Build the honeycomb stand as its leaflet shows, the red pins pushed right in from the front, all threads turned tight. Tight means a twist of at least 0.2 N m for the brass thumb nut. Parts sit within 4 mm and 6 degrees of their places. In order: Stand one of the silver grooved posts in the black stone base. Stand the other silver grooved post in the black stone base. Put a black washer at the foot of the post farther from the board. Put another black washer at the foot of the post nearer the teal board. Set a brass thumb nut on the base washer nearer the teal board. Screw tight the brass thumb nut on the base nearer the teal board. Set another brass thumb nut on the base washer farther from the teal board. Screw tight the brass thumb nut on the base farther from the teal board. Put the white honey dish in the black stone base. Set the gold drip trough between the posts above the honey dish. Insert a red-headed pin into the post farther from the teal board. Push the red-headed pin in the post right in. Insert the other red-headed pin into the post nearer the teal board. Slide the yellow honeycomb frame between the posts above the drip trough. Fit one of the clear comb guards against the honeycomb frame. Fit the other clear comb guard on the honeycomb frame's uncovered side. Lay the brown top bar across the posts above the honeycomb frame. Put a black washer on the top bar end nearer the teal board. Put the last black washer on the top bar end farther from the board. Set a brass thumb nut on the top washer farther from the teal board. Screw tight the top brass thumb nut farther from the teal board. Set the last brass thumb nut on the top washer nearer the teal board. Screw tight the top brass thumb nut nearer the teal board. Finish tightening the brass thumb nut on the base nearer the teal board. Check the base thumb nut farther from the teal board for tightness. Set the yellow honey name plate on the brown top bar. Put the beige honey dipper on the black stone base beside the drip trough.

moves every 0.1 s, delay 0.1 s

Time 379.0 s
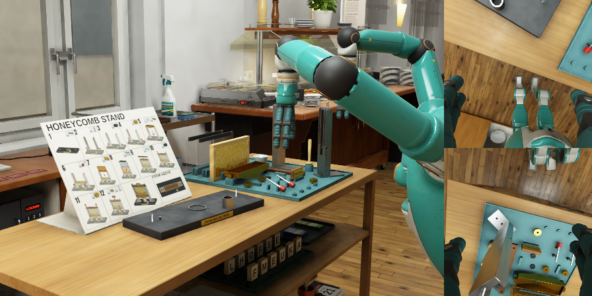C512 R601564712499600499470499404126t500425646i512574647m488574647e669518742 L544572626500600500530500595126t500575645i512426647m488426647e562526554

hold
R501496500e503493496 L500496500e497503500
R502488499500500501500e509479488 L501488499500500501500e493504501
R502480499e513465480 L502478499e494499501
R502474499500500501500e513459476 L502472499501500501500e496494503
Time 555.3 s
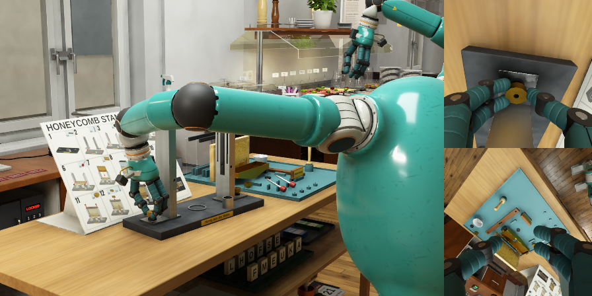C512 R606532720470595510527519405038t500472645i512527647m488527647e687512696 L457612592516597516428500569018t500518645i512483646m488483646e490538522

L500499500509553509500t500500499i500499500m500499500
L500500500506533506500t500501499i500497500m500497500
R500500500 L500500500501507501500t500502500i500497500m500496500
L500500500496478496500t500502500e500497501
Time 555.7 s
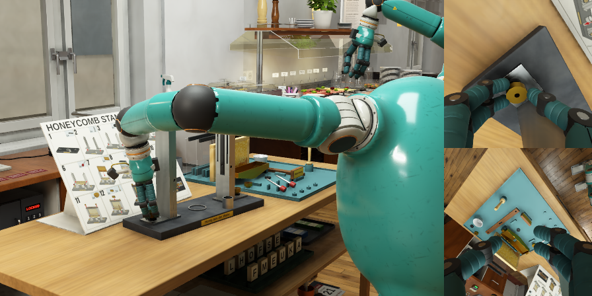C512 R606532720470595510527519405038t500472645i512527647m488527647e687512696 L457612592515597517491485598021t500520645i512481646m488482646e490539521

L499501500493455492500
L499500500492445491500
L499500499491444491500t500497501i500503501m500503501
L500500499491444490500t500498500i500501500m500501500
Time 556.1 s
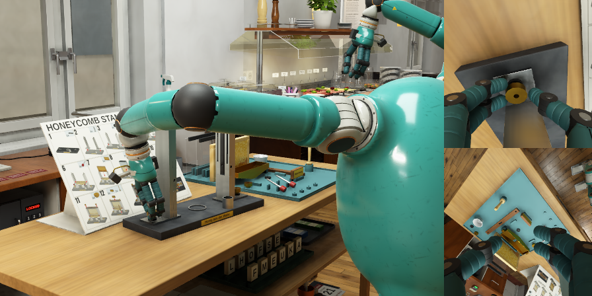C512 R606532720470595510527518405038t500472645i512527647m488527647e686512697 L457612592515597517440496580025t500522645i512479646m488479646e490538522

L500500500492447490500t500489497i500508498m500508498
L500500500495467494500t500497499i500502499m500502499
L500500500499493499500t500491497i500507498m500507498
L500500500503522504500t500486495i500510497m500512496
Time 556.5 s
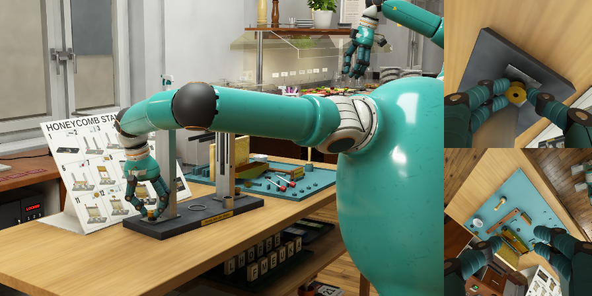C512 R606532720470595510527518405038t500472645i512527647m488527647e687512697 L457612591516597517403512521019t500518645i512483646m488481646e490537522

L500500500507545508500t500485494i500511496m500514495
L500500501509555510500m500513496e500497501
L501500500509556510500t500490496i500507498m500509497
L500499500509557510500t500496499i500502500m500503500
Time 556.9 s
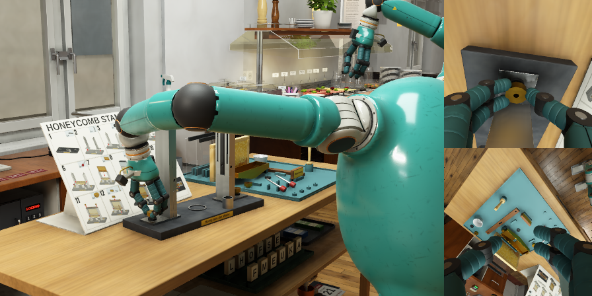C512 R606532720470595510527519405038t500472645i512527647m488527647e687512696 L457612592515597517428499570017t500517645i512484645m488482646e490537522

L500500500508553509500t500501500i500499501m500498501
L500500500505532506500t500501499i500497500m500497500
L500500500502507501500t500502499i500496500m500496500
L500500500497478496500
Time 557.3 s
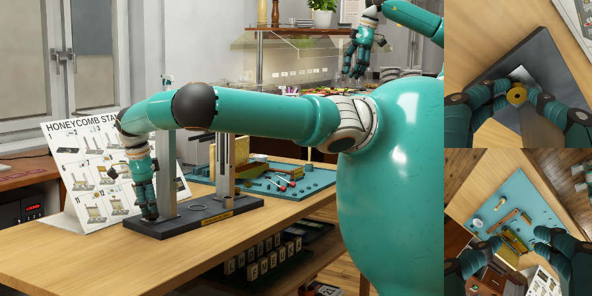C512 R606532720470595510527518405038t500472645i512527647m488527647e687512696 L457612592515598516491485598021t500520645i512483646m488481646e490538522

L500500500493455493500i500498500m500499500
L500500500491446491500t500501500
L499500500491444490500t500498501i500502501m500503501
L499500500491443490500t500497501i500503501m500504501
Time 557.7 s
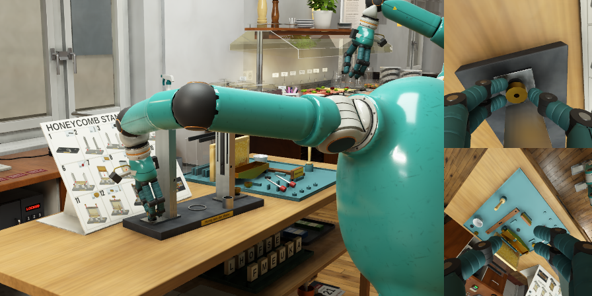C512 R606532720470595510527519405038t500472645i512527647m488527647e687512696 L457612592515597516432498573025t500521645i512480646m488479646e490538522

L500500499492447491500t500500501i500500501m500501501
L500500499495467494500t500496498i500503499m500504498
L500500500499493499500t500494497i500504498m500505497
L500501501503522504500m500504498
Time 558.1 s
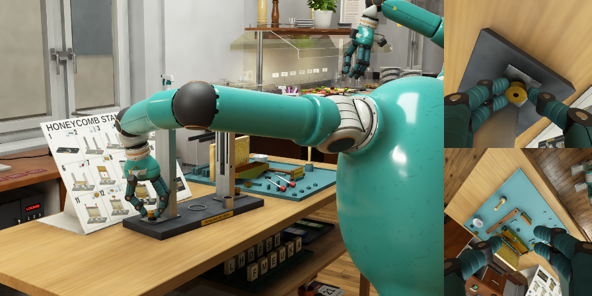C512 R606532720470595510527519405038t500472645i512527647m488527647e687512696 L457612591515597517403512521021t500519645i512481647m488481647e490537522

L500500501507545508500t500492498i500507498m500506498
L500500500509555509500t500490497i500509498m500508498
L501500500509557510500t500492497i500507498m500507498
L501500500509557510500t500497499i500502500m500502500e500497501
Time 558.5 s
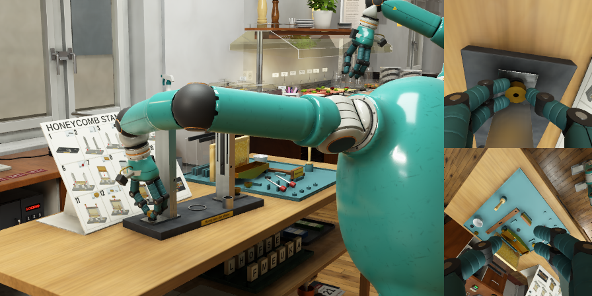C512 R606532720470595510527519405038t500472645i512527647m488527647e687512696 L457612592516597517436497577017t500517645i512483646m488483645e490538522

L500500500508553509500t500501499i500498500m500498500
L500499500506533506500t500502499i500496500m500496500
hold
Lm500498500
